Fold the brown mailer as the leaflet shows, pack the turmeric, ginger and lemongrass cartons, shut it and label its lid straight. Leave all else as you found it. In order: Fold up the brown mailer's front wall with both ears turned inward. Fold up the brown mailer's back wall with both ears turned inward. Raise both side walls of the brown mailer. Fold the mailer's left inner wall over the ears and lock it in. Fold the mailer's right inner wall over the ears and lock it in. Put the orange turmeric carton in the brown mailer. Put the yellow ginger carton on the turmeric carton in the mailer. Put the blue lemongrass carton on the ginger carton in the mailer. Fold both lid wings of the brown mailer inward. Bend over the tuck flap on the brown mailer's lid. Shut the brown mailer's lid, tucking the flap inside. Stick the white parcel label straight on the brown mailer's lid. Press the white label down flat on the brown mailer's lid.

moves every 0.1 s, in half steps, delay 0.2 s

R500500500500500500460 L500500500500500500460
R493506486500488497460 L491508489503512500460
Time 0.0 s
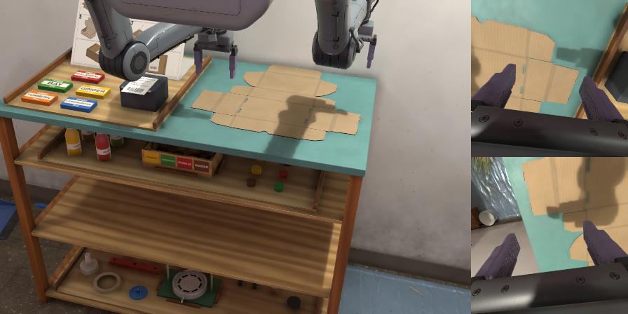C533 R592671639500600500403500525094e561623554 L490678631500600500403500526094e438635557

R482514466500470494460 L476520472507530501460
R468528439501452490460 L460536451510548503500
R458534423502438488460 L451546440513562503460
R455538414502432488468 L447548436514568502461
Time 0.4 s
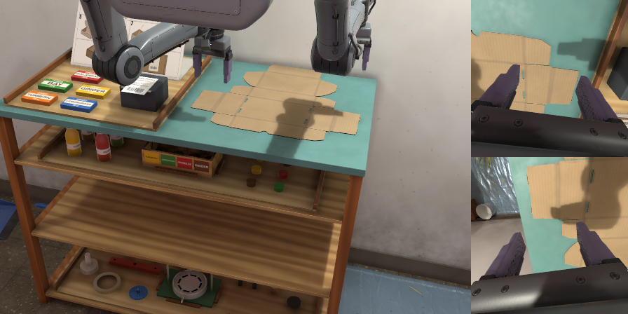C533 R589673634503600500401503510069e560625550 L487681627500600504409498541076e435636554

R455538414500430487500 L445548435514570502500
R455536414500428487500 L448544432513572503500
R455536414499428489500 L447542429509572505500
R454536411496430492500 L450538426505572507500
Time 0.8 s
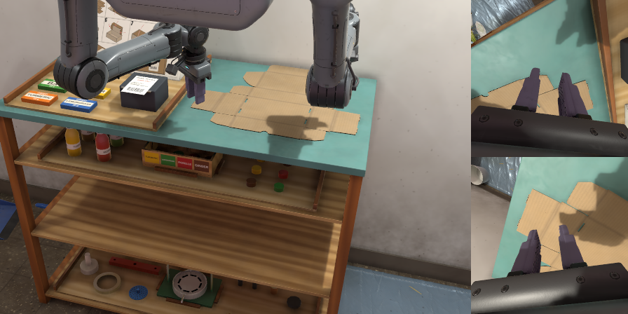C533 R579681615512599505410513458030e556635527 L475692612502599514442490581030e417637538

R454534411495430493500 L454534424502572507500
R454534411494428495500 L455528423499572510500
R457532408491428498500 L457526421497570513500
R457532408490430499500 L458522423496570515500
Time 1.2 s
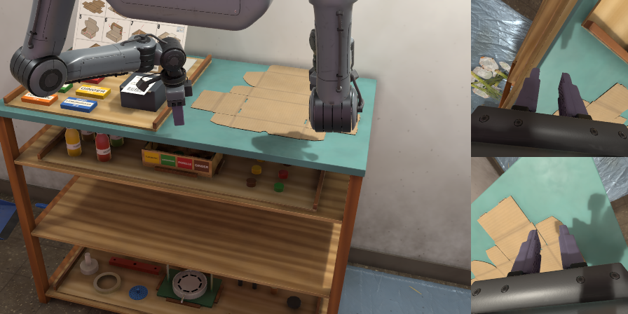C533 R569689595514598510447516417030e555636503 L464700595506599516495485599030e397631530

R454532409488430498500 L458522420493570515500
R461528417488436498500 L463520426494564513500
R469522432490450499500 L472516440495552512500
R480516459494468500500 L480508465496532507500
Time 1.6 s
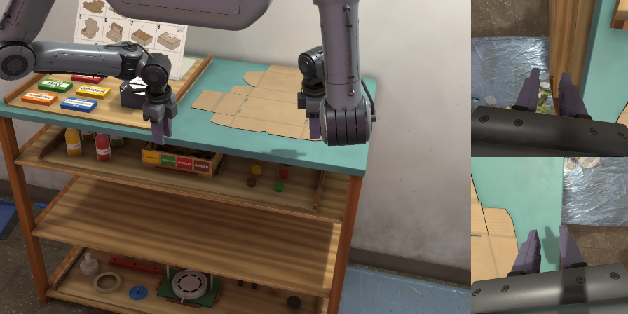C533 R559696574511599509499509400030e557633485 L455705578502600510548491587030e380623535

R493506484 L493504486
hold
hold
L500500500500500500500
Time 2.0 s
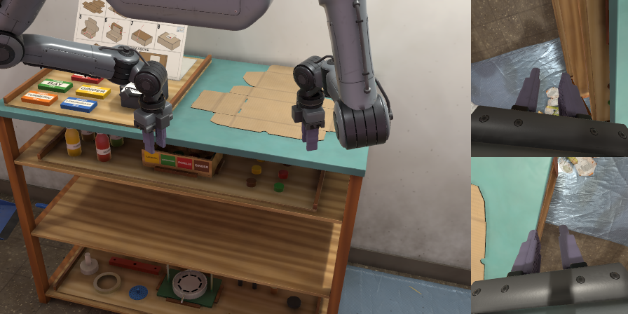C533 R555698566509599508519506402030e563629478 L451707571499600508565495576030e374619541

R500494500e494496500 L501494498
R500480500e494482500 L500480500e500480500
R500466500e494468500 L500464500e501468498
R500458500e494462500 L502458501e503462497
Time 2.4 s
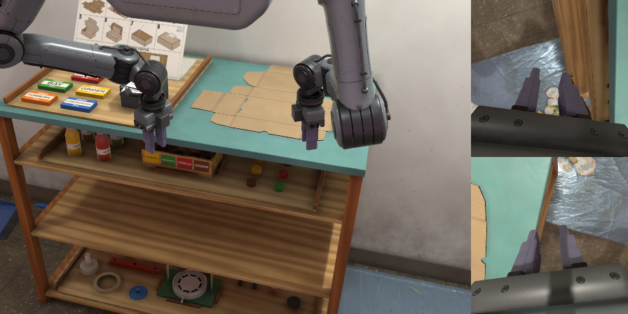C533 R555697566509599508519506402030e562629478 L451705571499600508565495576030e374619540

R500462500e499460502 L502462501e501462498
R500474500e510466503 L500474500e502466504
Re509482502 L499490502e500484506
hold
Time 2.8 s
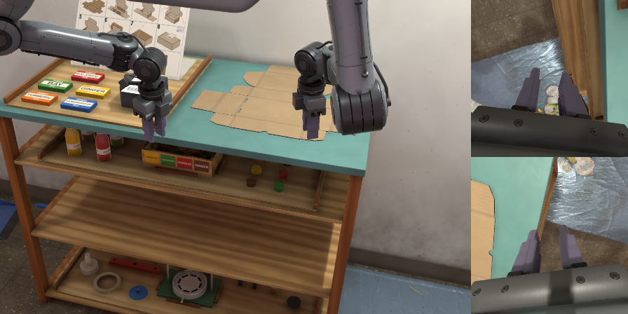C533 R555689566509599508518506402030e561622478 L451697571499600508565495576030e374611540

hold
hold
hold
B501500500
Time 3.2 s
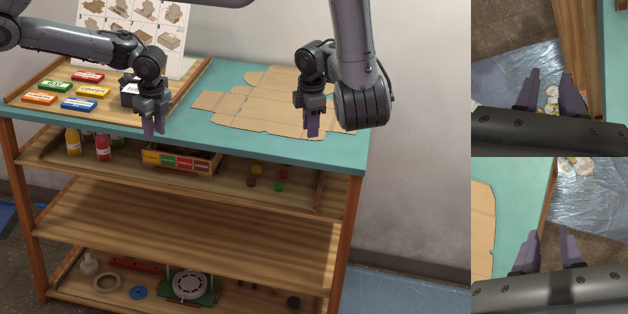C533 R555688566509599508518506402030e562619478 L451696571499600508565495576030e374609541

B507498499
B516496497
B526494495
B536492494
B544490493
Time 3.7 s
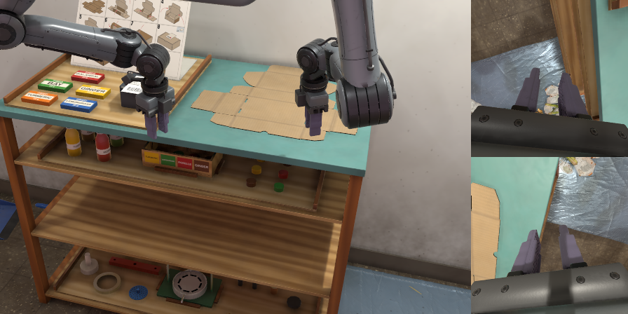C533 R558688570509599507518506402030e564619481 L454696575499600508566495575030e376609544

B551488492
B556487490
B560486489
B563485489
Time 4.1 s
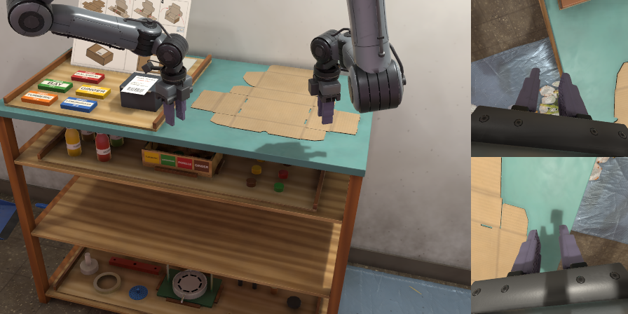C533 R569688587509599507516506401030e572619496 L465696595499600508567495574030e386609563

B565485489
B564485490
B561486490
B557486490
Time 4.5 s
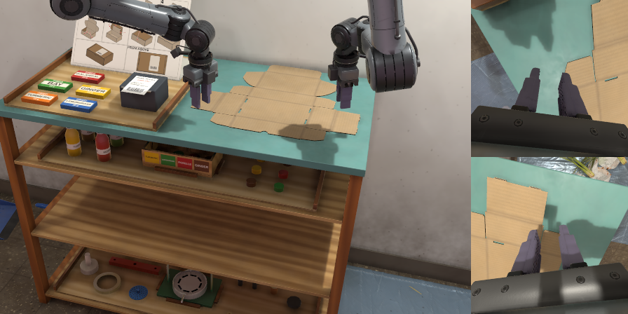C533 R585688610509599507512506401030e585619518 L482696621500600508570495571030e401609592

B553487491
B547489492
B539492493
B530494495
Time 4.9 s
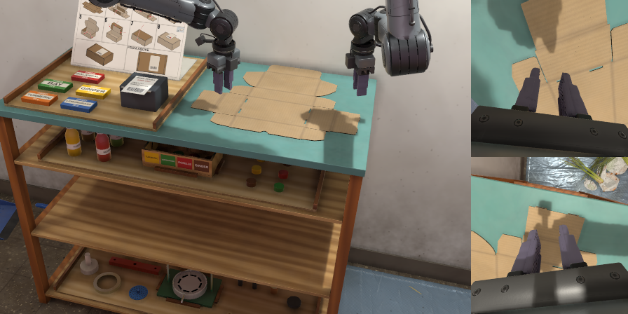C533 R601688630509599507509506401030e598619539 L498696644500600508572495569030e416609618

B520495497
B510497498
hold
hold
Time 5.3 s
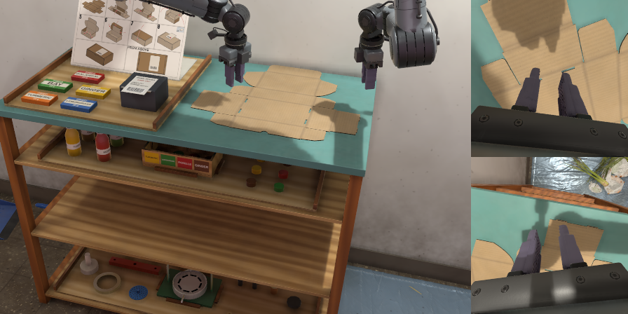C533 R608688639509599507508506400030e605619550 L505696655500600508573495568030e425609632

hold
hold
hold
hold
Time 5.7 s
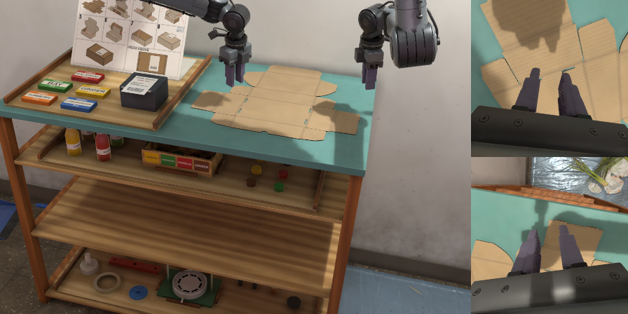C533 R608688638509599507508506400030e605619550 L505696654500600508573495568030e425609632

R484516484497482501500 L497496476500522500500
R468532466493460500500 L488496451501546503500
R458542445490442500500 L466510436498564506500
R452548431492432502500 L443526430494578508500
R453546420492428502500 L425538432492584509500
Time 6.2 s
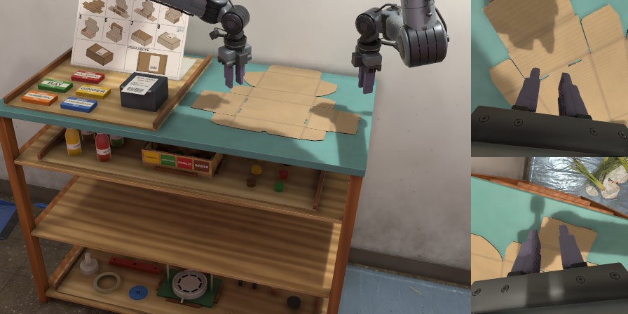C533 R604692635509599505522503403030e612618549 L504696649500600508584495555030e422606638

R455540414491426503500e588458513 L416540443490580508500
R446534415491424506500e563468518 L417532466491570503500
R437526421494428506500e545480523 L432520486493554500500
R443518437495440504500e528490524 L463510497496530499500
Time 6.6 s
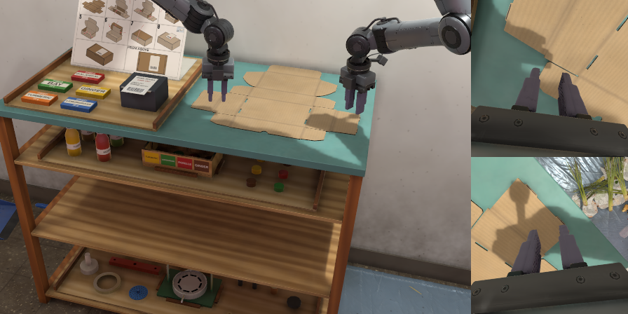C533 R594702618506600502570497428030e635608551 L489703635498600503600503497030e418598652

R452510453497454505500 L489504498
R474504475498474503500
hold
hold
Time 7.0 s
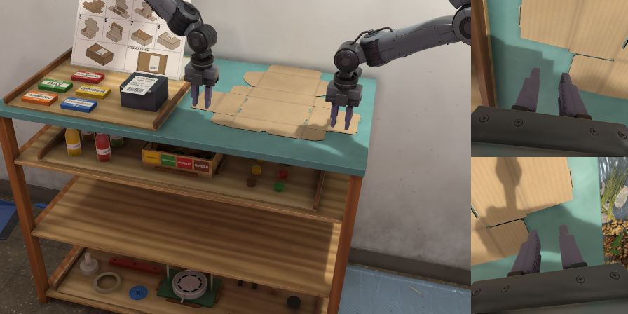C533 R582706604502600500595498468030e642605556 L480706633498600501596502471030e415593655

R499500502500500500500
hold
hold
E502500
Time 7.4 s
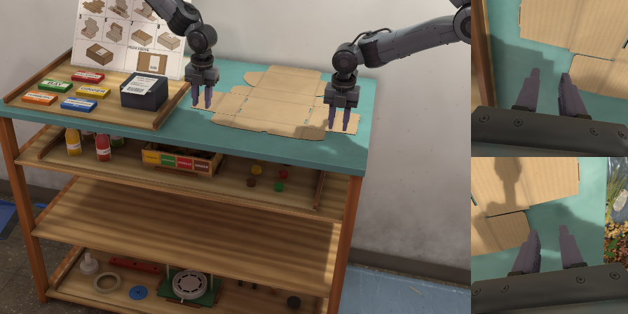C533 R581706603502600499596498471030e642606557 L480706633498600500596502471030e415593655

E518503
E547508
E581514
E605518
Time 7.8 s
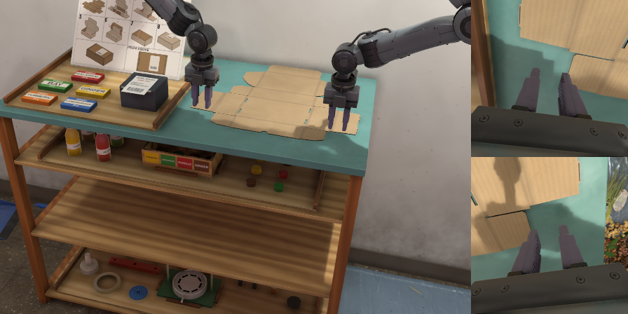C533 R581706603502600499596498471030e642606557 L480706633498600500596502471030e415593655

E613520
E603518
E576513
hold
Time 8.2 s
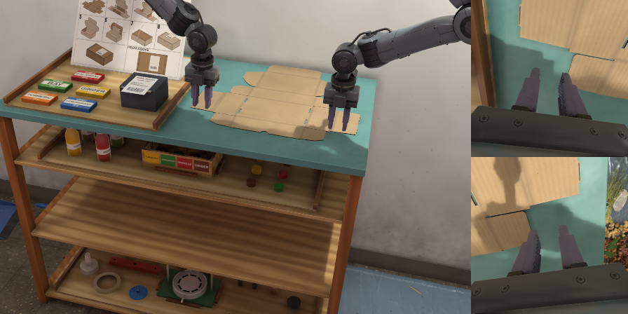C533 R581706603502600499596498471030e642606557 L480706633498600500596502471030e415593655

hold
hold
hold
hold
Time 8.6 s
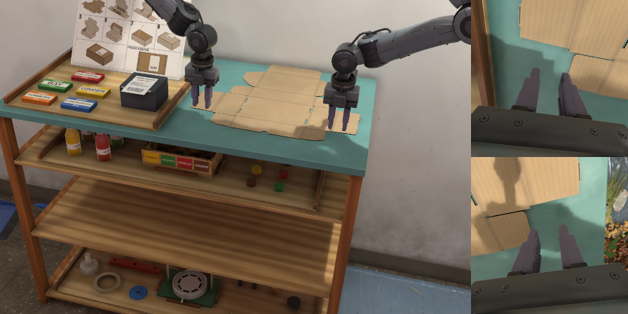C533 R581706603502600499596498471030e642606557 L480706633498600500596502471030e415593655

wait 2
R498528501 L502528499
R494552502 L503552497
R494544502 L505542496
R496524499 L504522499
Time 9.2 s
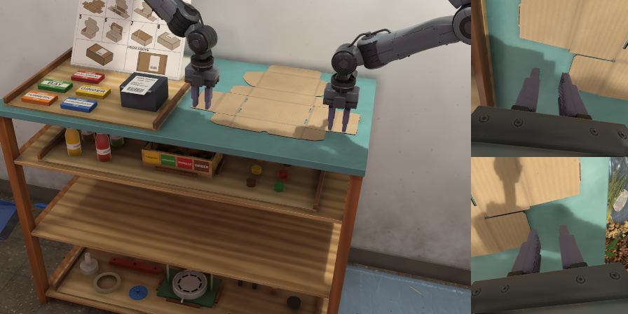C533 R581709603502600499596498472030e641606558 L480709633498600500596502471030e416594655

R498512501 L502512499
R496508501 L504508499
R490504503 L508504498
R487502504 L511502497
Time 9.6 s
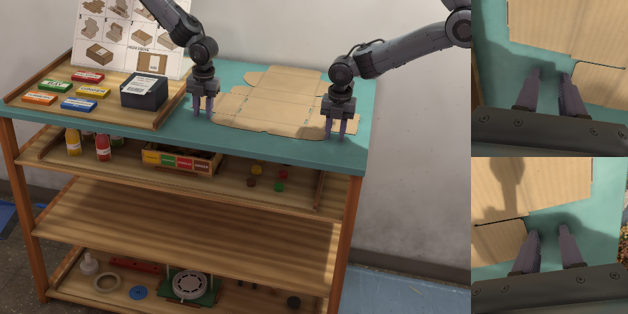C533 R580715603502600499596498471030e639609560 L481715633498600500596502471030e419598653

R487502504 L513502496
R492500500 L508498498
R492486500 L508486498
R488470502 L510470497
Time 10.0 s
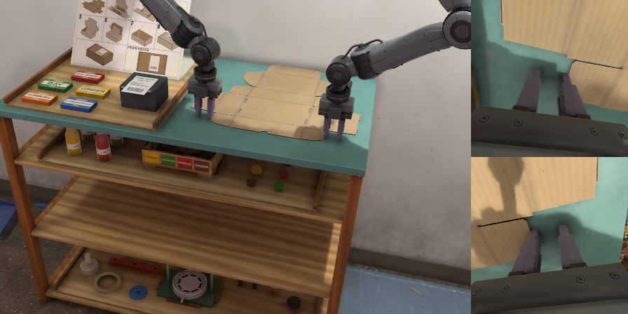C533 R579716604502600499596498471028e638610561 L482716632498600501596502471028e420599653

R485460505 L515460495
R483456505 L517456495
R494454502 L508454498
R508456498 L492458502
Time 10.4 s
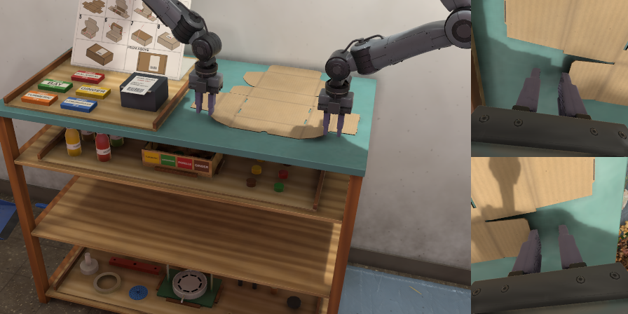C533 R577710604503600499596497471028e639609560 L483710632497600501596503471028e418597654

R510470497 L491470505
R498488501502500501500 L502486499501500498500
R485506505512504507500 L513506496507496488500
R479520506522506512500 L519522494512492478500
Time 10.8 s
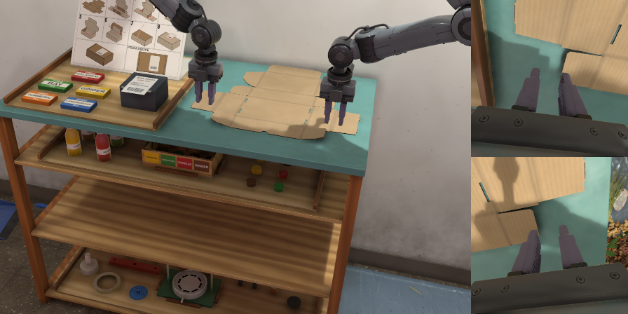C533 R578702604502600500596498471030e641606556 L482702632498600500596502471030e415593655

R483526505527508515500 L521526494517492472500
R487520504527506513500 L517520495515494475500
R492510502 L508510498
R497502503505502503500
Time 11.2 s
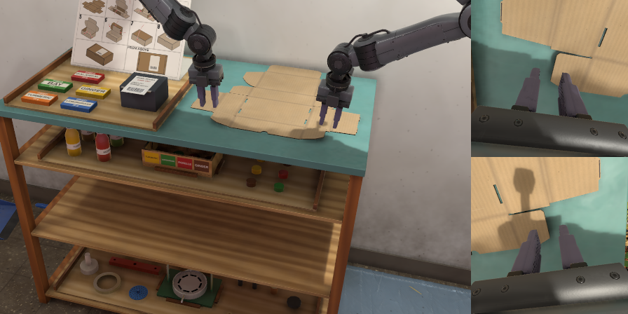C533 R574705605494599514594510468030e646604561 L486705631512599508596490476030e415594653

L501500502502500499500
hold
hold
hold
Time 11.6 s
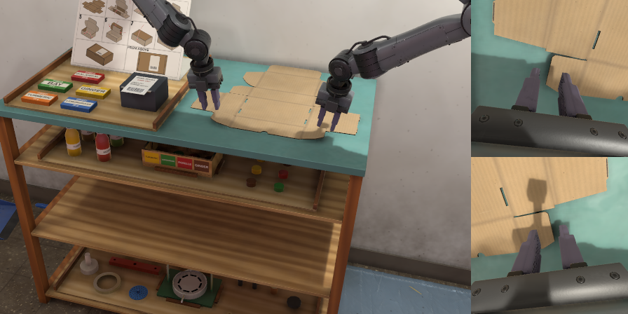C533 R573706605491597520593515467030e646604561 L487706631518598513596486476030e415595652

R492518502510502505500 L508518498505498488500
R487534504520506511500 L513536496510494478500
R485530500520506511500 L512530492511494480500
R490518503517504507500 L511518497510496484500
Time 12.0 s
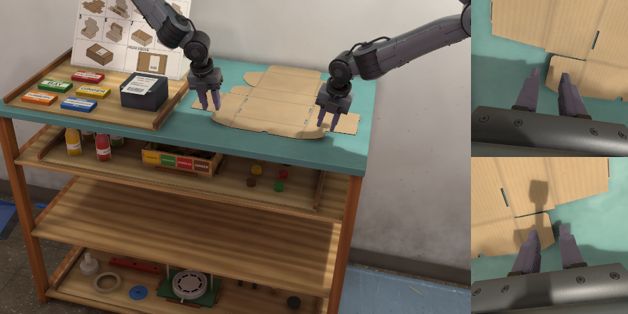C533 R572708606490597524593518467030e645604560 L488708631521597514596482477030e416596651

R489510505512502505500 L512510498505498490500
R487502504507502502500 L513500496505498494500
R489486503510504505500 L512484498507496489500
R486470502518504511500 L513470494511496480500
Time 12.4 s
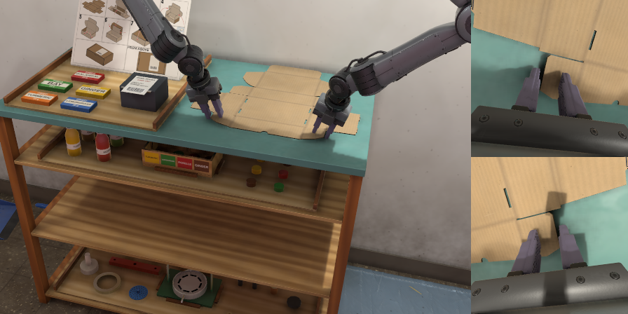C533 R569713606485592536590528467030e642607559 L491713630532592521594472478030e418600647

R480462504527506515500 L519464494515494473500
R475464506533508519491 L524466491517490468491
R476474505540510521500 L523474493520488461500
R480484504542512523484 L519484492522488456484
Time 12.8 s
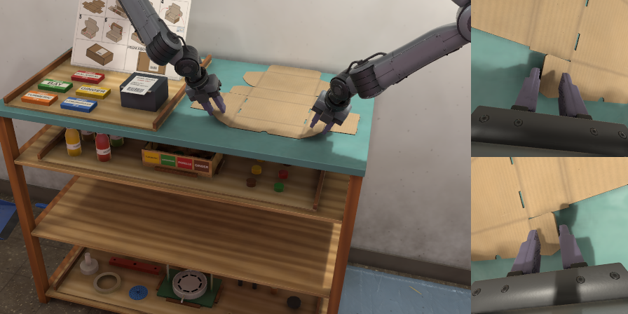C533 R567707607481585548587538468030e641606556 L493707629542585530590463479030e417600643

R484500501535510519500 L514500492519492465500
R487514500522506512500 L512514490513494480500
R496516499512504505500 L504516499507496489500
R503512497502502501486 L496512499503500495486
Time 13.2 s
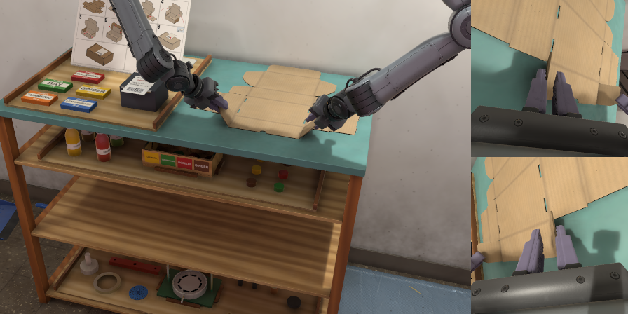C533 R563704608474565571577559476015e635608551 L497704627561565545578442478014e421605633

L494506502500500500500
R501502502500500500500
hold
hold
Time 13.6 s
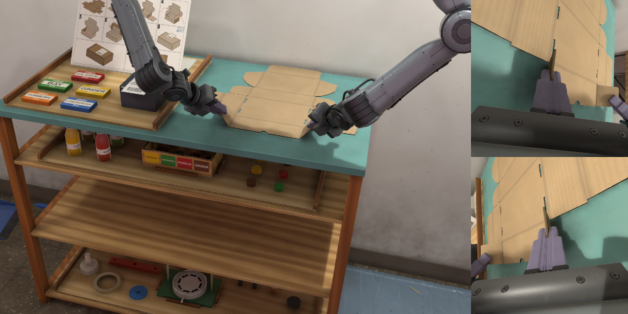C533 R562707607473560575575562477002e631610551 L497707627564560548575438477002e424608630

hold
R505496496483500511500 L502496501479500500500
R510492493466504525500 L504492501458500500500
R514492490453508537500 L505492503441500497500
R516492483443512548500 L506492498424496491500
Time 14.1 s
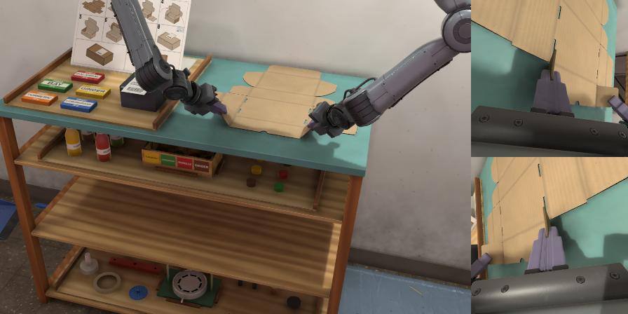C533 R563707607471563572573563474002e634609551 L497707627563563544576437482002e422606632

R519496480438522558500 L505496494415486488500e477450576
R522500475436530565500 L505500490410476485500
R519502471434540566500 L503504489409466490500
R514504471432548560500 L502506487409460496500
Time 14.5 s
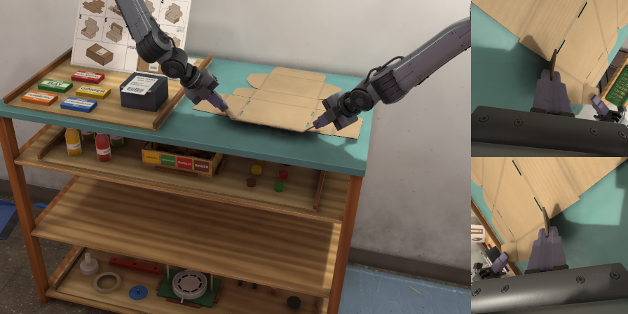C533 R567705605452573549543568441002e649598555 L498705628568573510570432521002e414595649

R509504468430554552500 L504506484413454503500
R508504472428558547500 L506506484416450513500
R509502487424554538500 L508504491417450523500
R506500505417546531500 L507502504419454530500e508500521
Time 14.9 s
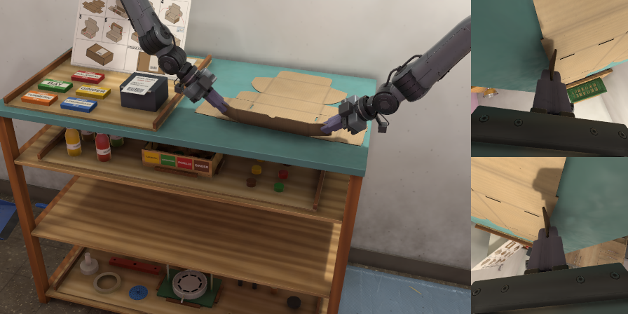C533 R570705599433565535488538408002e653595556 L499705626574565483551462578002e414593654

R505502517414538526500 L508502514420462539500
R504502522412534520500e503514545 L510504518421466544500
R504504522411528516500 L510506520424470548500
R504506522418522512500 L510506518430478546500
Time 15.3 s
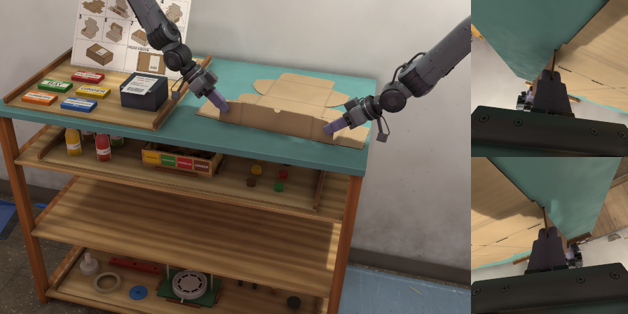C533 R572705598426564521453473416002e653595558 L500705626569565467520527594002e416593657

R503504516450512507500 L506506513459488529500
L503504503
L499504496497500503500
R498502499506498498500 L499502498504502499500
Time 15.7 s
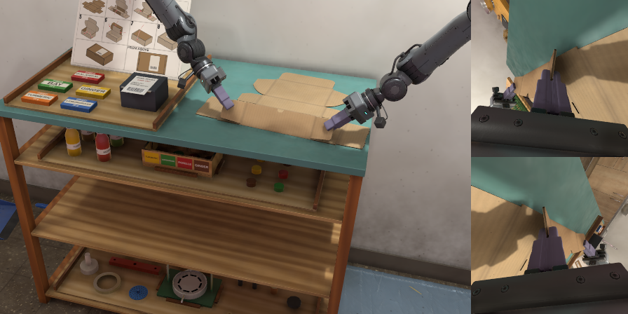C533 R573706603422562498446431452002e652600568 L502706630557562447491569572002e423597663

R498500494536490494500 L496500493532510482500
R495498485571482487500 L492500486562520463500
R493500477587472482500 L490500480576532454500
R494502481590460481500 L492502481580540455500
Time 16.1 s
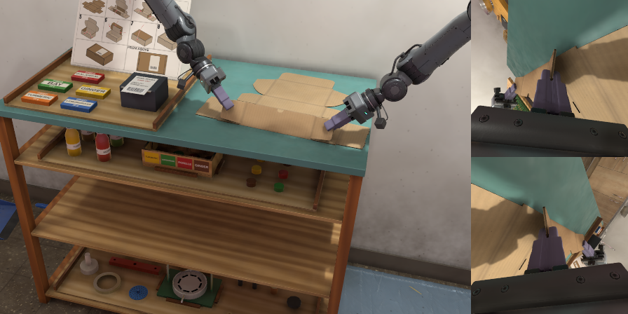C533 R573706602423563503447437443002e652599566 L502706629560564451497563578002e421596661

R496502493578444481500 L497502490572554462500
R497500503561432480500 L504502501559568474500
R499498519546424478500 L514498512548578486500
R496494520534420475500 L519496513541580496500e540500563
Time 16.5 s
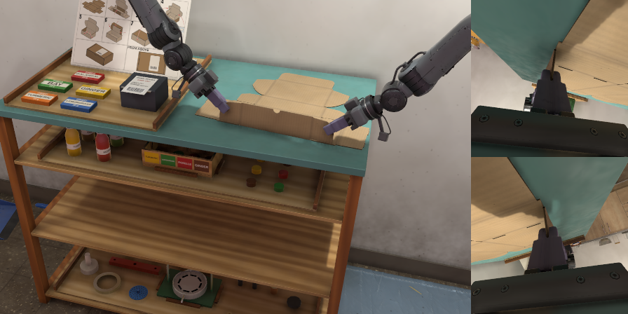C533 R571706598426564521467493406002e654595559 L500705625569564467537507592002e416593657

R490494522522420475500 L524494510533580505500e554506569
R486494523513420473500 L528494508526578511500e571516569
R480494525507422473500e478530613 L531496505521578515500e593526566
R477496521503424474500 L532496501518576518500e616530561
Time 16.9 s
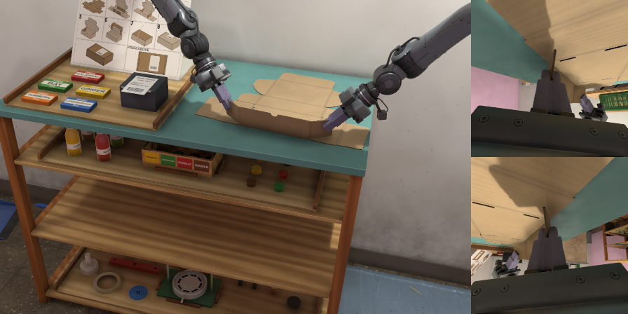C533 R571704601432573496527519406002e656596573 L503704627547574452583481552002e424593670

R475498520499424475500 L532498497516576520500
R476500518497430476528 L530500495514570519528
R486500510500458485500 L518502497510542512500
R495502504501486496500
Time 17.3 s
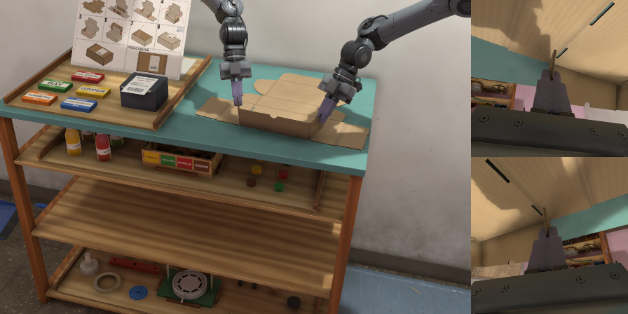C533 R567703606461584463579509439002e647604600 L509702628504585447599491493002e450599684

R500502500 L502504499502500499500
hold
R501500502502502499500 L502500501
R499500502504500499500 L504500499503500497500
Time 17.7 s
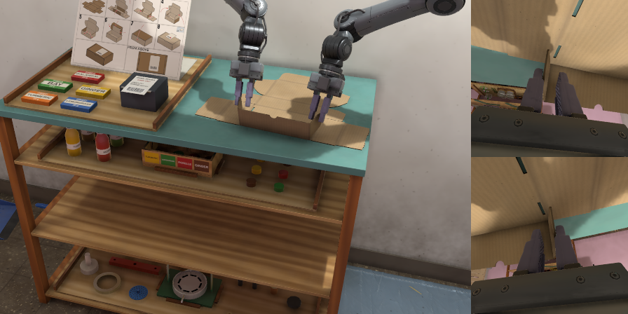C533 R565703607475586455590503456028e640607610 L511703628489586451596497473029e462601686

R483498507520494498500 L515498495517506489500
R472496512534490496500 L529496491528512481500
R471500515527494500500 L533498490520506482500
R476506518513500509500 L530506497504498486500
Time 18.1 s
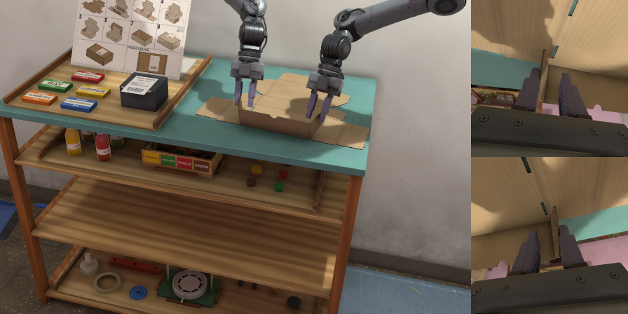C533 R563702608476589462590506458030e640607609 L513703628492590456596495471030e461602685

R477510520508504512500 L529510500496496487500
R475512514505506511500 L529512493496494487500
R471514507503506510500 L525514486497496489500
R470514505503504510500 L523514485496496493500
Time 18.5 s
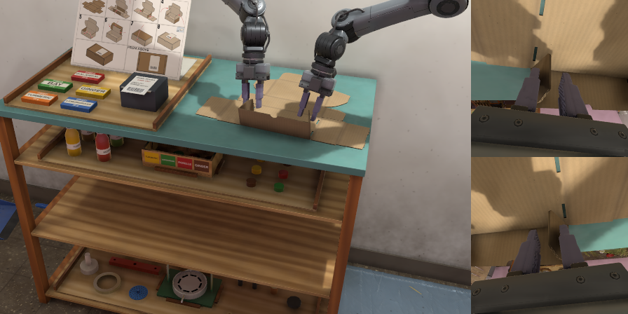C533 R558703612473593474591515460030e640607607 L520703626502593463594486469030e460602684

R482508503 L516510489499498496500
hold
R499500498
R499502498
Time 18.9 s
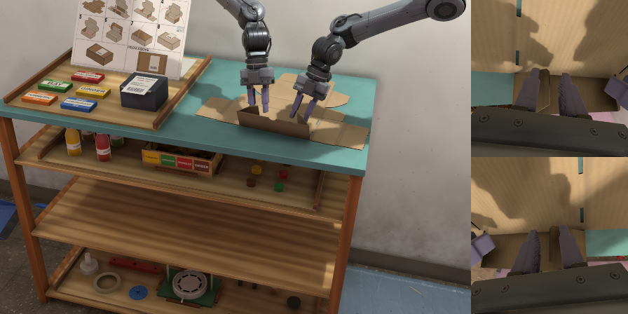C533 R552706613467592476588521458030e639609606 L524706624508592461594480472030e461604682

hold
hold
hold
hold
